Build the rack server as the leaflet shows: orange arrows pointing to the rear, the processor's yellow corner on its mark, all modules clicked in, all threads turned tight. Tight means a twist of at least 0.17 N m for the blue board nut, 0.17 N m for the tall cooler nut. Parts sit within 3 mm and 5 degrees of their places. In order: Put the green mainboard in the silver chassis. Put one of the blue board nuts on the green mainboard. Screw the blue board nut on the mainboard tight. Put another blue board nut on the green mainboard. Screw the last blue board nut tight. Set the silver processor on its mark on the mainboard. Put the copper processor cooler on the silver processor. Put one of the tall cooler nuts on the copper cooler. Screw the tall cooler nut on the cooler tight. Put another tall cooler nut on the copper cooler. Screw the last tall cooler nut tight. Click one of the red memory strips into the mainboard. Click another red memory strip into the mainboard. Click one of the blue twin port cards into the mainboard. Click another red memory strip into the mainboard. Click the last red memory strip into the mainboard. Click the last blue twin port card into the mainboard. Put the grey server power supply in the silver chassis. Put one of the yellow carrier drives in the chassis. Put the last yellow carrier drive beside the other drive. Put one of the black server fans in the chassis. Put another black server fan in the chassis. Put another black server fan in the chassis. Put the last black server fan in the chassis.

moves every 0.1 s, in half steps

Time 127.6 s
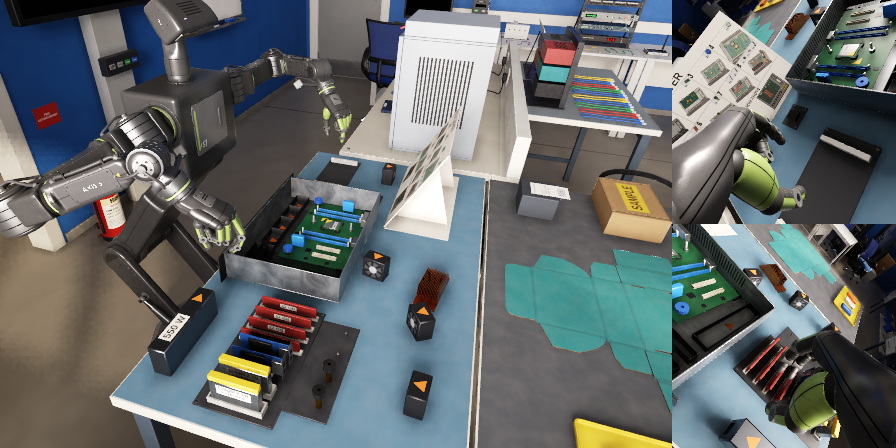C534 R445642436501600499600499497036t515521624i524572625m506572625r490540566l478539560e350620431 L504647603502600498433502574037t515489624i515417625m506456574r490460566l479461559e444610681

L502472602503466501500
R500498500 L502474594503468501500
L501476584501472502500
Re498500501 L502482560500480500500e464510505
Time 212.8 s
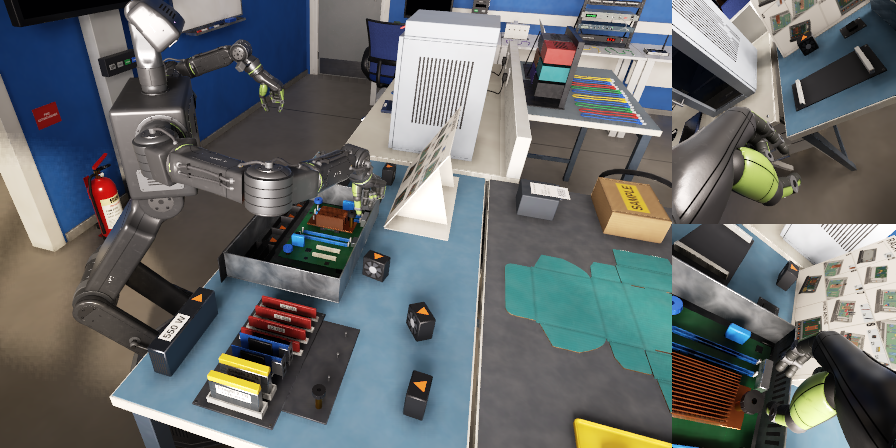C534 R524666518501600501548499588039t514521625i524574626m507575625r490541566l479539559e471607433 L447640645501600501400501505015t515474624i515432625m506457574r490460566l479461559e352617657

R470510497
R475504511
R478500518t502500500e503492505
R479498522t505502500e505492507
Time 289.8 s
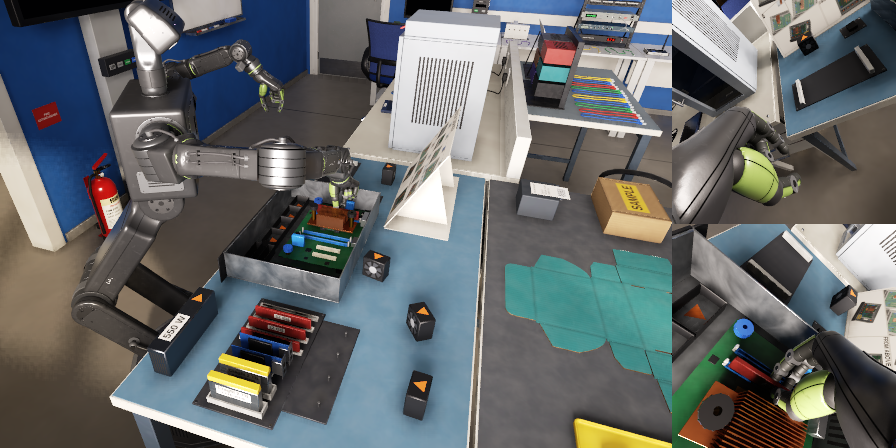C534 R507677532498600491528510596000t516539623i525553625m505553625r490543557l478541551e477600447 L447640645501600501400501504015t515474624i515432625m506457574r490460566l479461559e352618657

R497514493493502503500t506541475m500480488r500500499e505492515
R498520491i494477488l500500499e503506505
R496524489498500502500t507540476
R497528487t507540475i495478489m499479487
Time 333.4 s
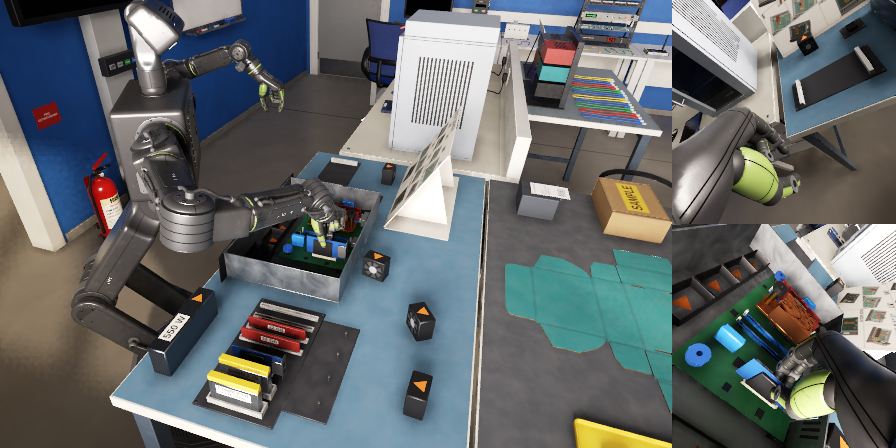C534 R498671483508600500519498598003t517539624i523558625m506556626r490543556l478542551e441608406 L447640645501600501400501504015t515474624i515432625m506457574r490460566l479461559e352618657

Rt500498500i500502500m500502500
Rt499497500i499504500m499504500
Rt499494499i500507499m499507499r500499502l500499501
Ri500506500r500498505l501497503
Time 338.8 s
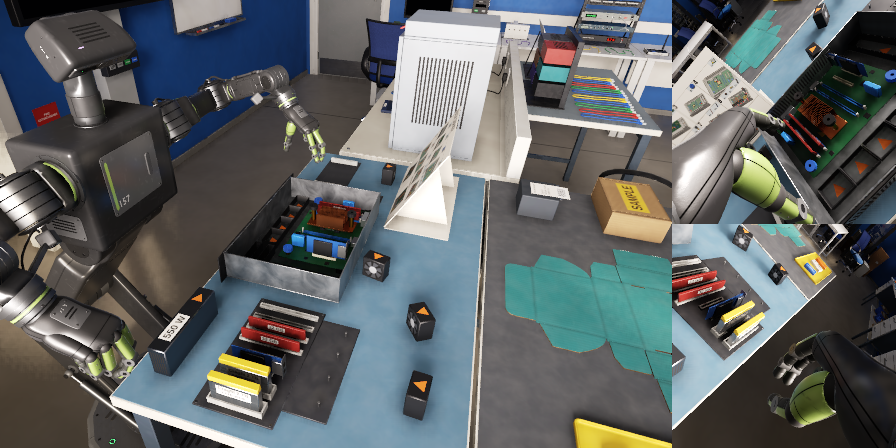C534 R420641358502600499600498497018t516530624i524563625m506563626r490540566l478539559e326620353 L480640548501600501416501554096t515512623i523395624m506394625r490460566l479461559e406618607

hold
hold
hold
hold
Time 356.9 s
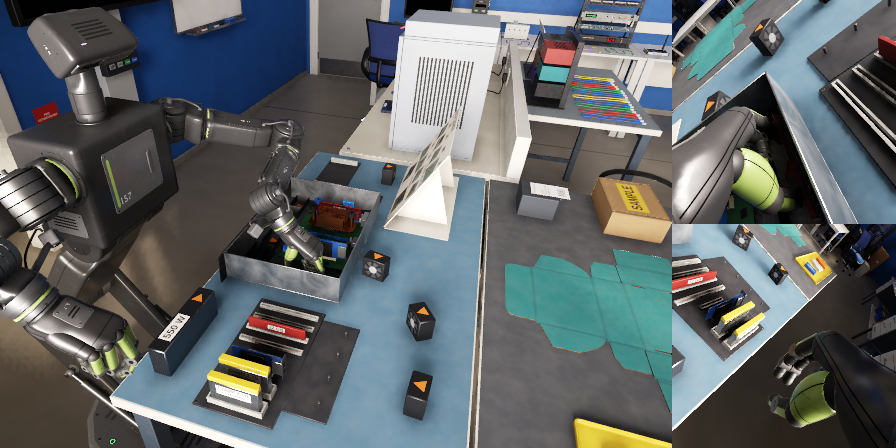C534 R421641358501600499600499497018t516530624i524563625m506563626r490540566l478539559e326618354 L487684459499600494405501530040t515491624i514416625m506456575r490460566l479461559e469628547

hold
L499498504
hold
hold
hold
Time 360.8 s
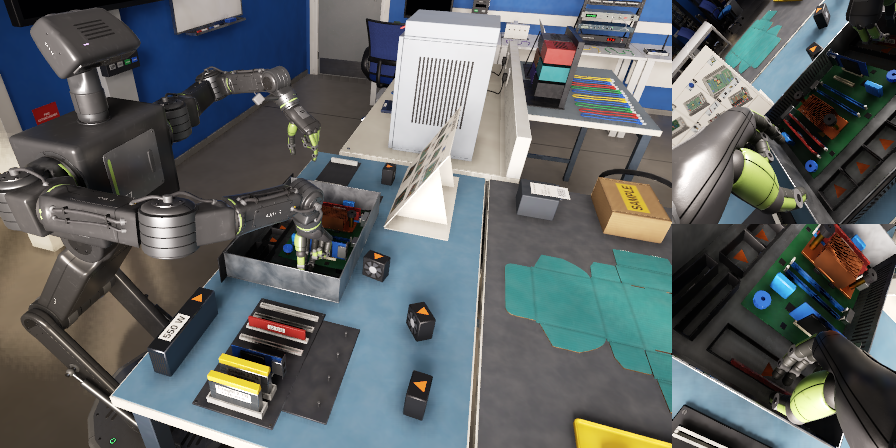C534 R486674458490594466527535590013t515533624i524561625m506561625r490540566l478539560e436606398 L481641549501600500416501554040t515491624i514416625m506456575r490460566l479461560e403610608

R497496499 L496498495
hold
hold
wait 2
R497502499
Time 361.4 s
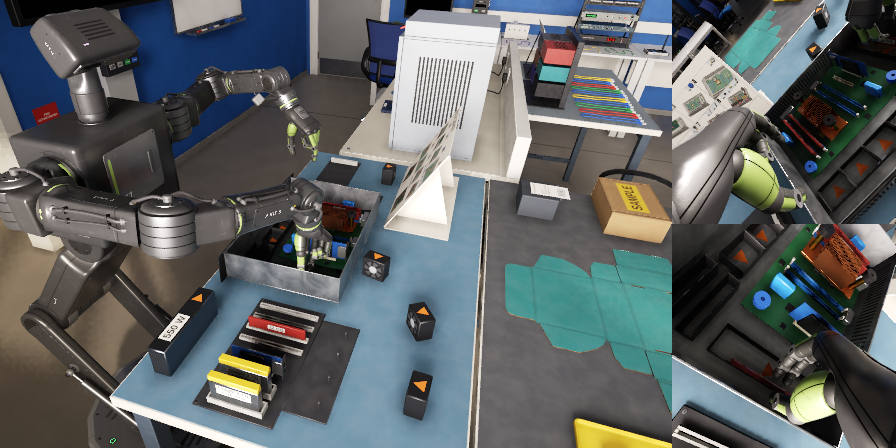C534 R486674458490594466527535590013t515533624i524561625m506561625r490540566l478539560e436606398 L481641548501600500416501554040t515491624i514416625m506456575r490460566l479461560e403610608

R497506499
R496510499
R496512499
R497512499
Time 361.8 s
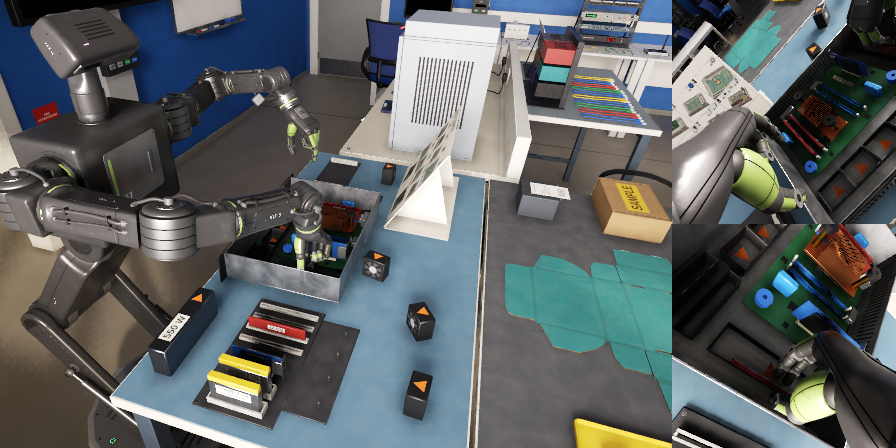C534 R486677458490594466527535590013t515533624i524561625m506561625r490540566l478539560e436608398 L481641548501600500416501554040t515491624i514416625m506456575r490460566l479461560e403610608

R497512499
R497512499
R497512499
R497510499
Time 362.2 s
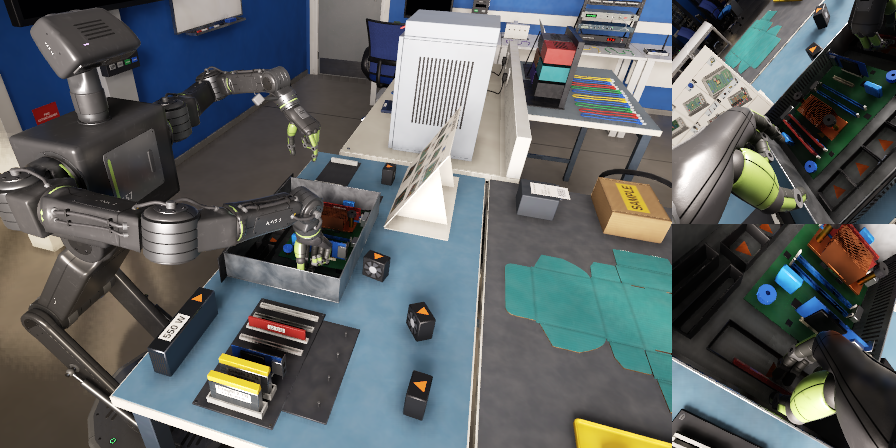C534 R486680458490594466527535590013t515533624i524561625m506561625r490540566l478539560e436610399 L481641548501600500416501554040t515491624i514416625m506456575r490460566l479461560e403610608

R497508499
hold
hold
R497500499 L497498499
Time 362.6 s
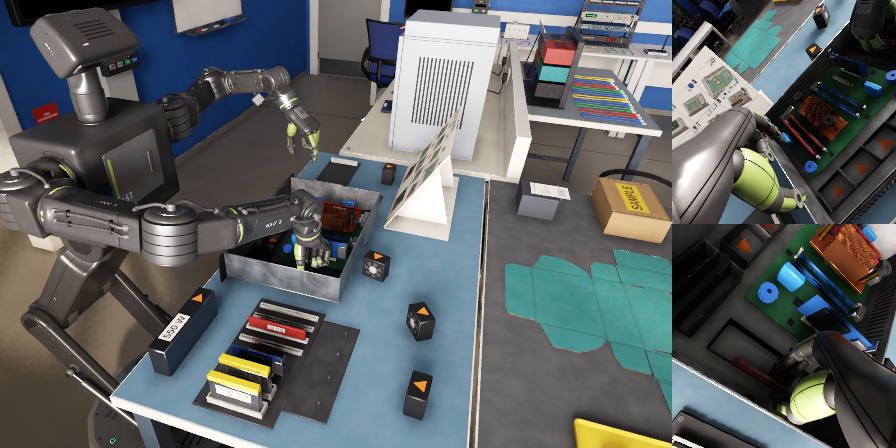C534 R486681458490594467527535590012t515533624i524561625m506560625r490540566l478539560e436610399 L481641548501600500416501554040t515491624i514416625m506456575r490460566l479461560e403610608

Rm500502501
Rm500503501
hold
hold
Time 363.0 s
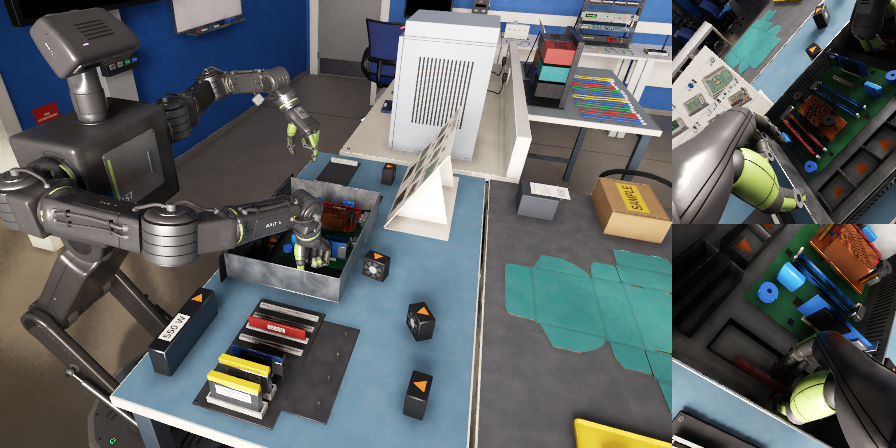C534 R486681458490594467527535590013t515533625i524561625m506560625r490540566l478539560e436610399 L481641548501600500416501554040t515491624i514416625m506456575r490460566l479461560e403610608

Rm500504501
Rt500503500i500499500m500500501
R498500501503500501500t500506500i500496501m500497501
R498500501504500501500m500496501
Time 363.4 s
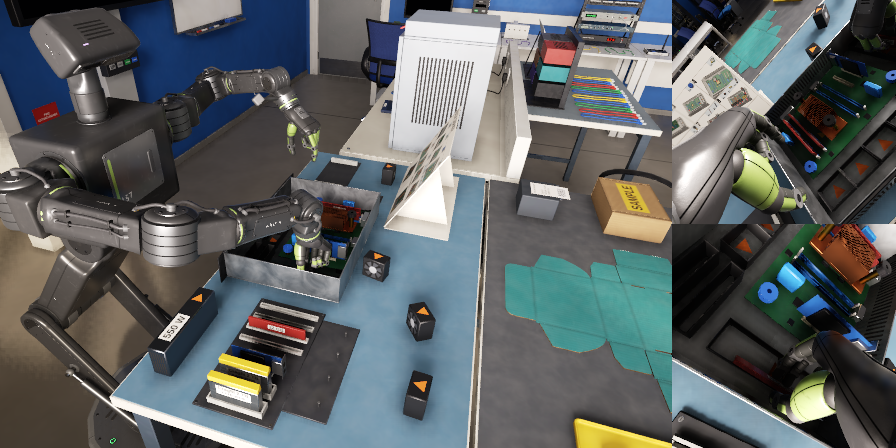C534 R486681458490594467527534590010t515534625i524560625m506559625r490540566l478539560e436611399 L481641548501600500416501554040t515491624i514416625m506456575r490460566l479461560e403610608

R497498499504500499500t500500499i500495500m500501500
R496498499506500498500t500499499i500495499
R496498499508500498500t500508497i499496498m500496498r500500499l500500499e497496490
R497498499508500498500t501515496i498494498m500493498r500500497l501500497e498498494
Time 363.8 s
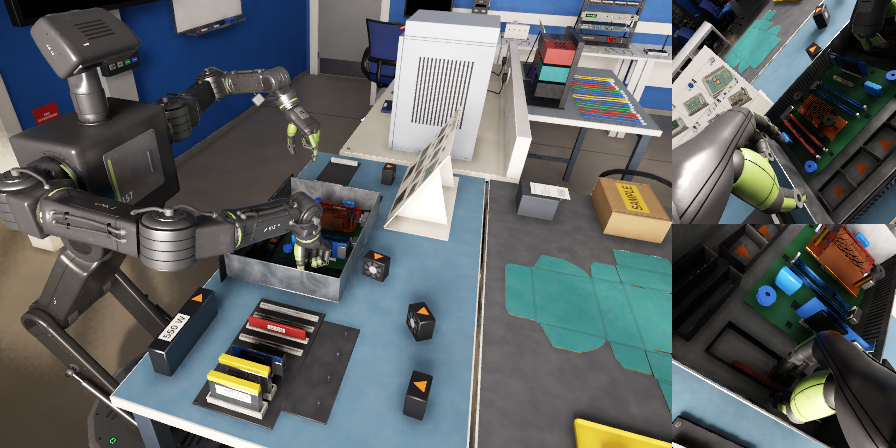C534 R486681458491596472527530592006t515535624i524555625m506558625r490540566l478539560e435611397 L481641548501600500416501554040t515491624i514416625m506456575r490460566l479461560e403610608

R498498501506500498500t502520494i498493497m500491497
R498498501504500499500t502516495i498491497r500500497
Ri498490496m499492496r500500497l501501497
hold
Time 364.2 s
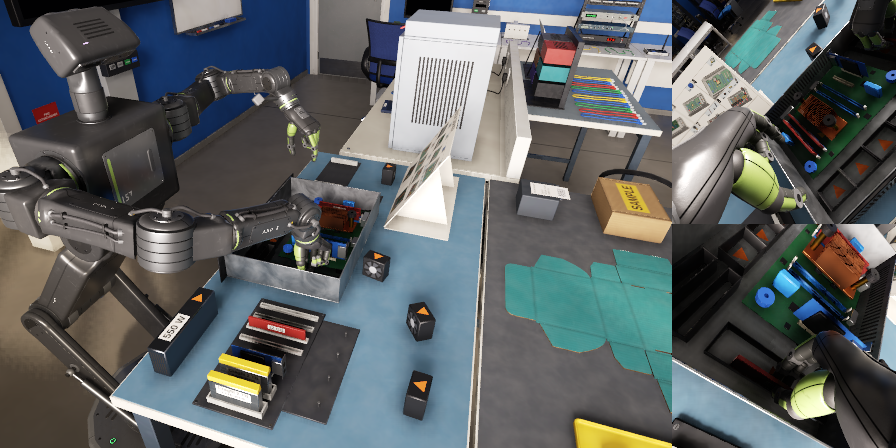C534 R486681459492596474527527592001t515540624i523556625m507556625r490540562l479539556e435611395 L481641548501600500416501554040t515491624i514416625m506456575r490460566l479461560e403610608

Rr500500497
Rr500500497l500500498
hold
Ri499491496r500501497l500500498
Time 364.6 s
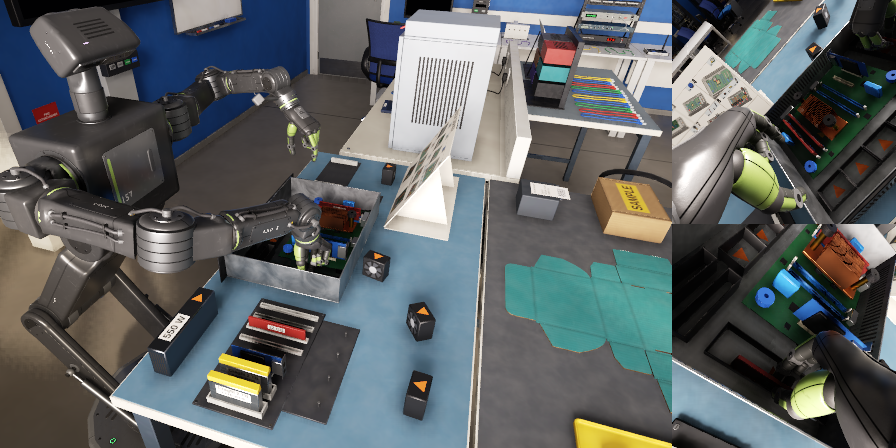C534 R486681459492596474527527592001t515540624i523556625m506556625r490540559l479540553e435611395 L481641548501600500416501554040t515491624i514416625m506456575r490460566l479461560e403610608

hold
hold
R497498499t501514495r499501499l500501499
R498496501
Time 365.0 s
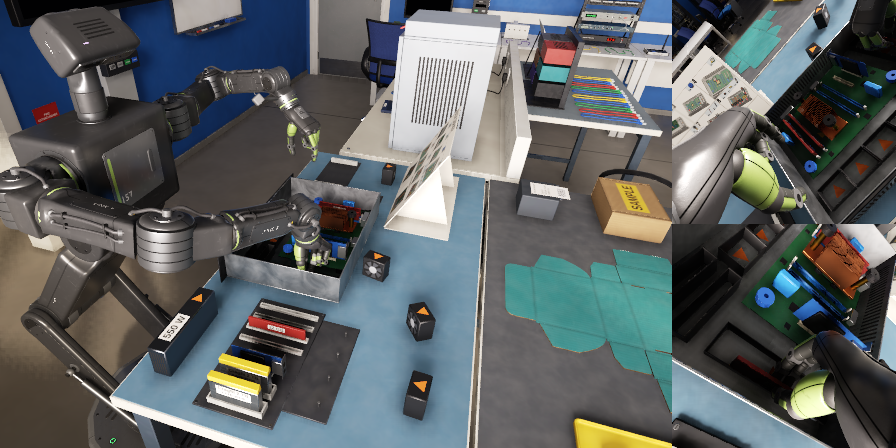C534 R486681459492596474527527592001t515540624i524555625m506556625r490541557l479541552e435611396 L481641548501600500416501554040t515491624i514416625m506456575r490460566l479461560e403610608

R498492501
R499488503i498492497r500502499l500501499
R499484503
R499482503
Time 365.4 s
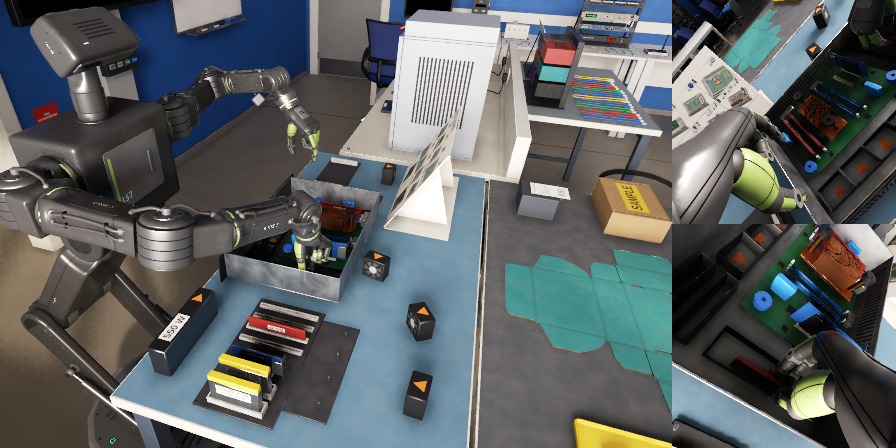C534 R486679459492596474527527592001t515540624i524555625m506556625r490543556l478542551e435610396 L481641548501600500416501554040t515491624i514416625m506456575r490460566l479461560e403610608

R499482503
R499482503
R498480501
R498478501
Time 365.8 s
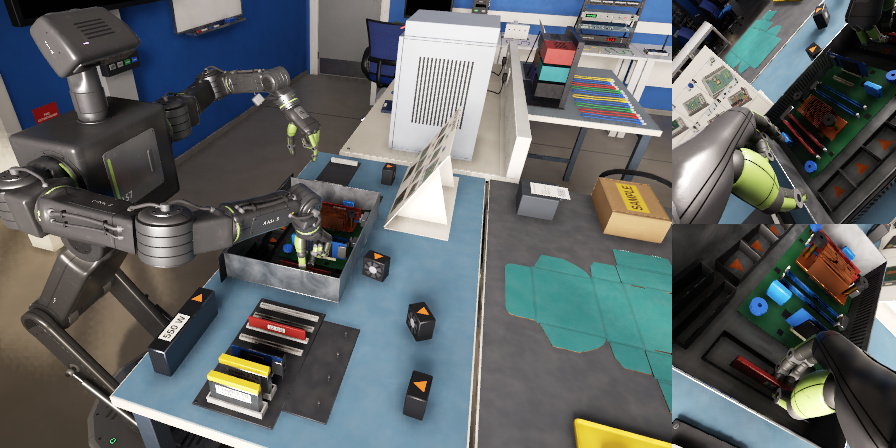C534 R486675460492596474527527592001t515540624i524556625m506556625r490543556l478542551e435609396 L481641548501600500416501554040t515491624i514416625m506456575r490460566l479461560e403610608

R497478499
R497480499
R497484499
R497488499
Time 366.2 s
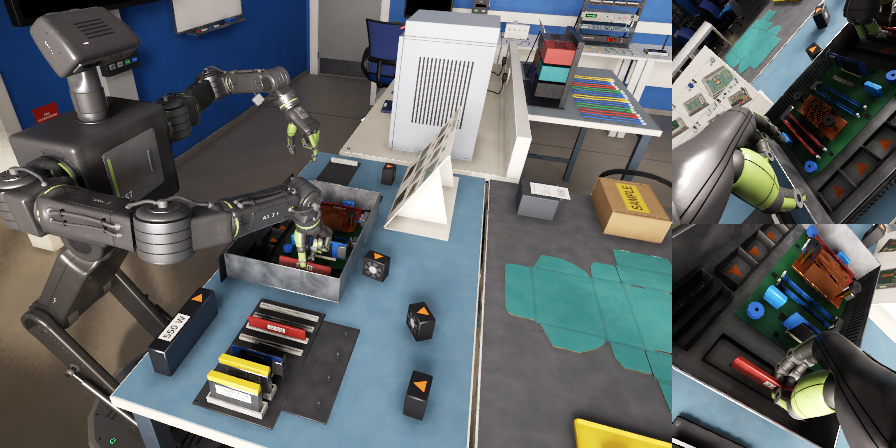C534 R486671460492596474527527592001t515540624i524556625m506556625r490543556l478542551e435607396 L481641548501600500416501554040t515491624i514416625m506456575r490460566l479461560e403610608

hold
R497496499m500491495
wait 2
R497486499
R497470499501500497500
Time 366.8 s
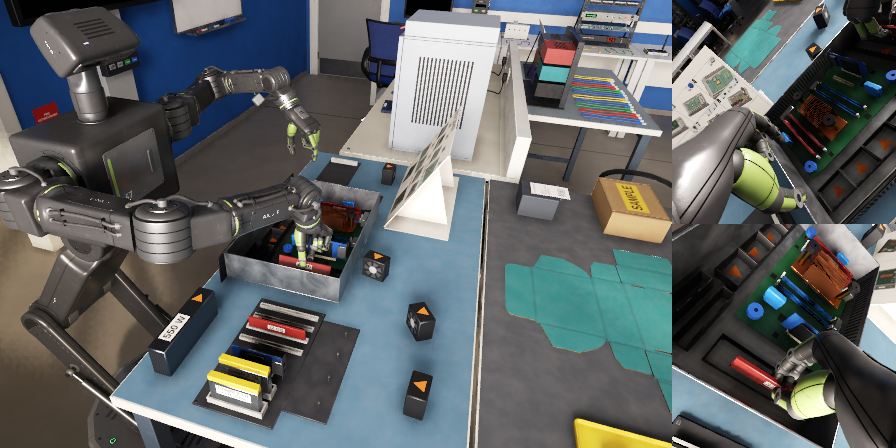C534 R486670460492596474527527592001t515539624i524555625m507556625r490543556l478542551e435606396 L481641548501600500416501554040t515491624i514416625m506456575r490460566l479461560e403610608

R496450493
R492440482503500495500e490464482
R486442462505500490500
R479456446506500486500
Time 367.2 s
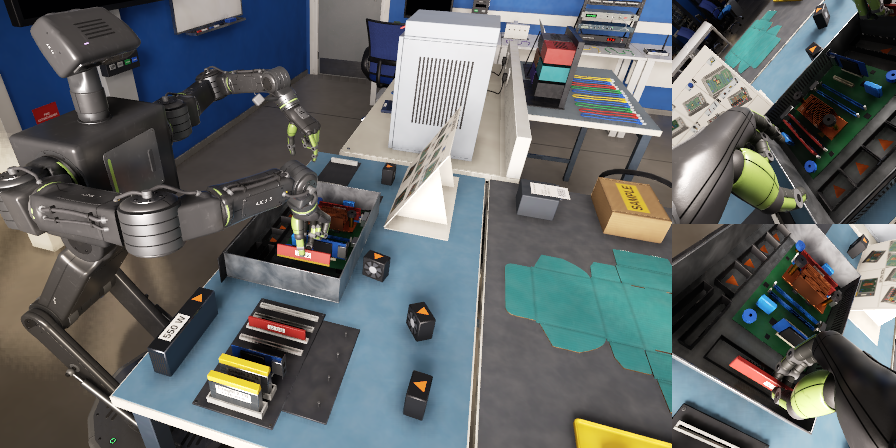C534 R485659456497597476528524593001t515539624i524555625m507556625r490543556l478542551e431600390 L481641549501600500416501554040t515491624i514416625m506456575r490460566l479461560e403610608

R476486430507502483500
R474518424509502481500
R473544429507502481500e445524425 L497498499
R477556440505500484500e452528442
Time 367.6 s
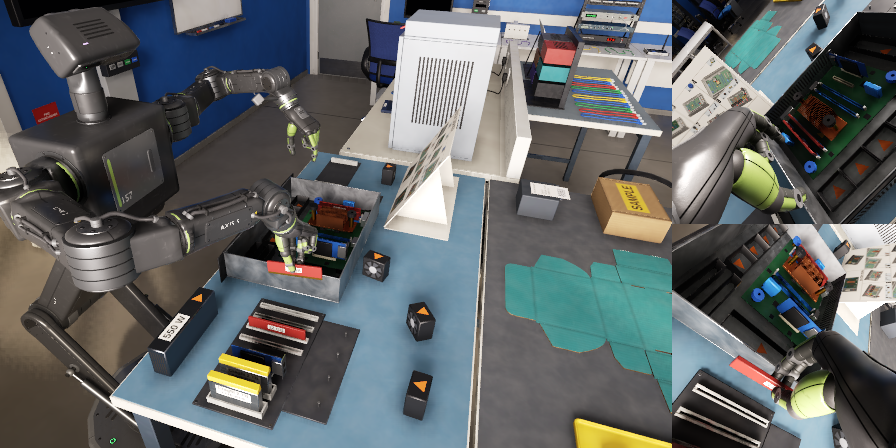C534 R481662441510598482532514594001t515539624i524555625m507556625r490543556l478542551e420602372 L481641548501600500416501554040t515491624i514416625m506456575r490460566l479461560e403610608

R482558457505500488500e464532459
R487552473504500492500
R493540485
R496524493
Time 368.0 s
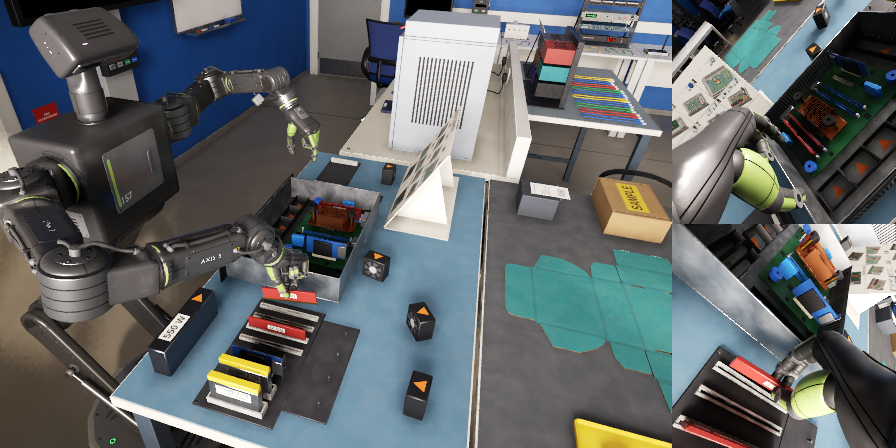C534 R479673435516598485533509594001t515539624i524555625m507556625r490543556l478542551e414608366 L481641548501600500416501554040t515491624i514416625m506456575r490460566l479461560e403610608

R497510497
hold
hold
R498500501t502514495
R500504500
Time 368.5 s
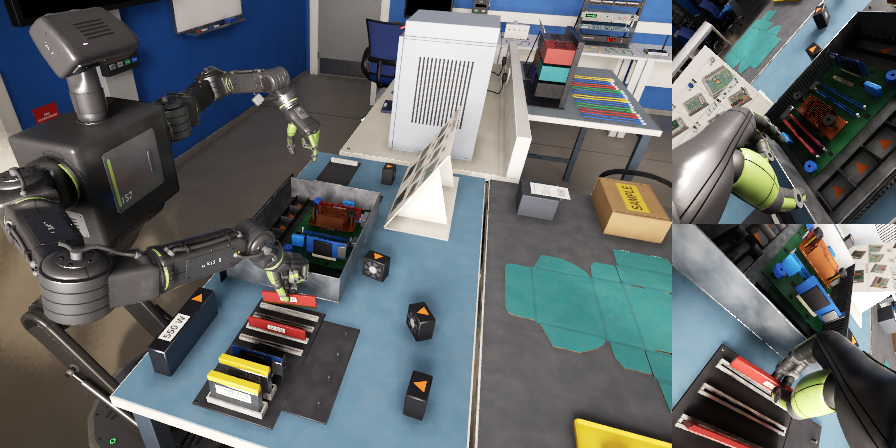C534 R478675435516597485533509594001t515539624i524555625m507556625r490543556l478542551e414609366 L481641548501600500416501554040t515491624i514416625m506456575r490460566l479461560e403610608

R499508498498502501500
R499510498
R499506498
R499504498
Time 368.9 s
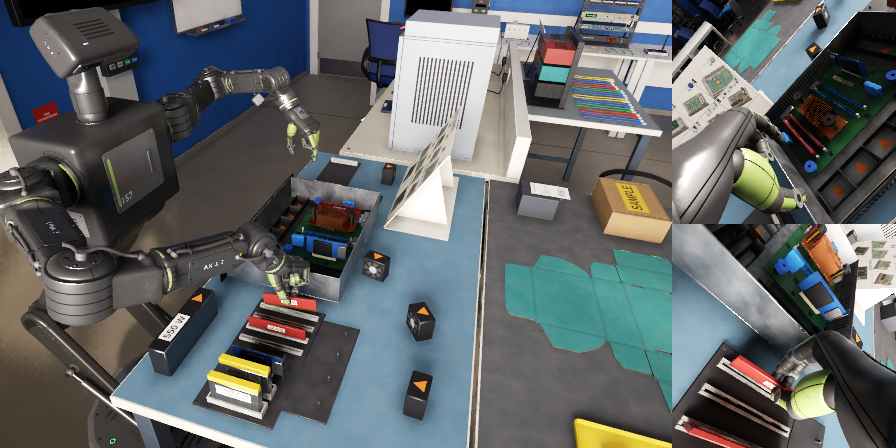C534 R479677435515597484534510594001t515539624i524555625m507556625r490543556l478542551e415610366 L481641548501600500416501554040t515491624i514416625m506456575r490460566l479461560e403610608

R500502500
R500500500
R501500497
R501500496
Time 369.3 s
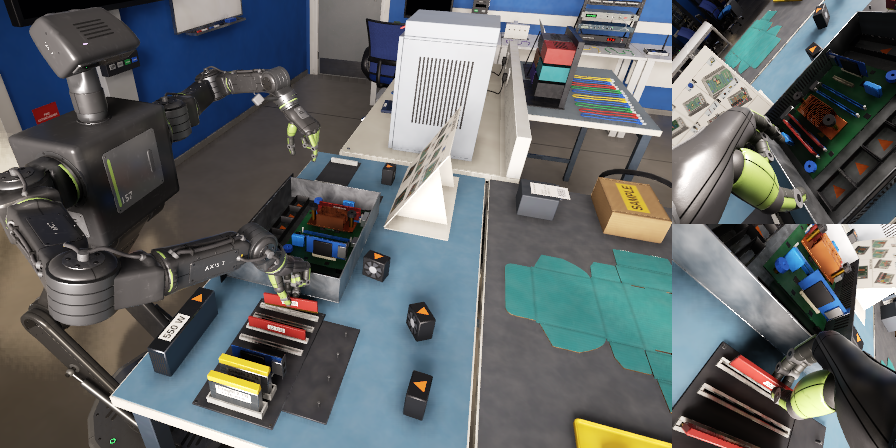C534 R479678435515597484534510594001t515539624i524555625m507556625r490543556l478542551e415610367 L481641548501600500416501554040t515491624i514416625m506456575r490460566l479461560e403610608

R501500496
R500498494t502514495i498493498m498490495
R499498498
R500500500
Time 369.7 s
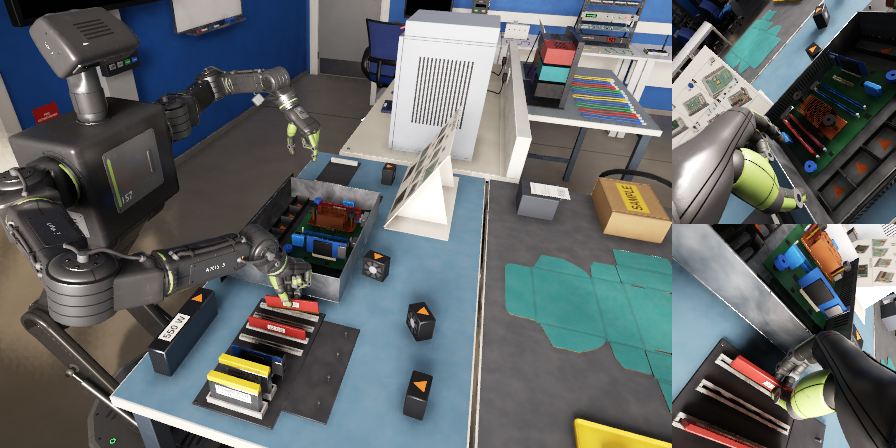C534 R480678434515597484534510594001t515539624i524555625m505555625r490543556l478542551e415611367 L481641548501600500416501554040t515491624i514416625m506456575r490460566l479461560e403610608

R496500501
R494500502
R490502501
R488502502503500501500
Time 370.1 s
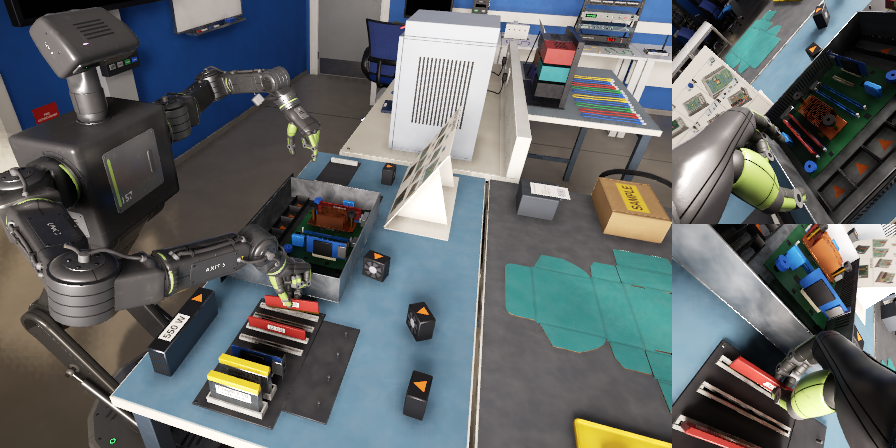C534 R479678434516597484534510594001t515539624i523555625m505555625r490543556l478542551e415611367 L481641548501600500416501554040t515491624i514416625m506456575r490460566l479461560e403610608

R490502501503500503500
R494502500502500506500
R497502497502500508500
R499504498505500509500
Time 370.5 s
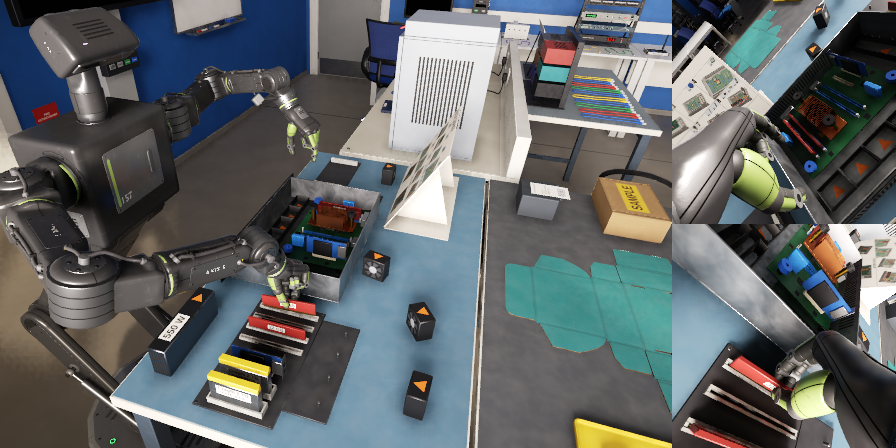C534 R478679435511598485533510594001t515539624i523555625m505555625r490543556l478542551e415612367 L481641548501600500416501554040t515491624i514416625m506456575r490460566l479461560e403610608

R501504497507500508500
R503502495507500508500
R503502495508502504500
R501500496506502500500
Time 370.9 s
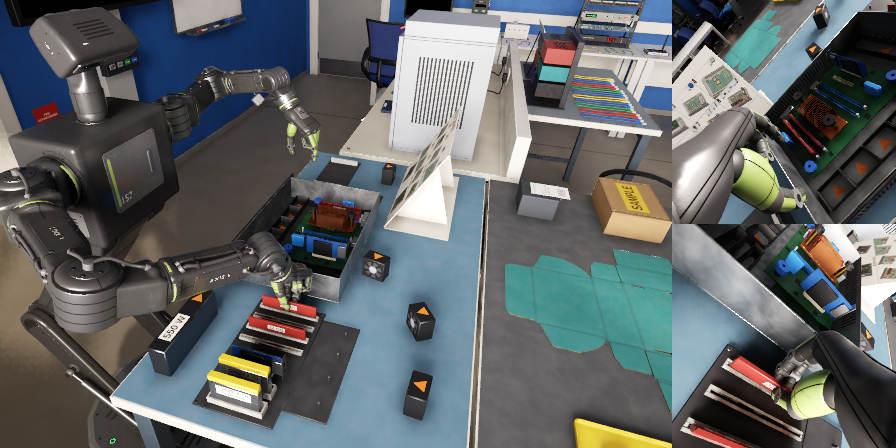C534 R479680434505599491533507594001t515539624i523555625m505555625r490543556l478542551e415615367 L481641548501600500416501554040t515491624i514416625m506456575r490460566l479461560e403610608

R499500496506500498500
R499500496
R497500497502500499500
R497500499502500499500
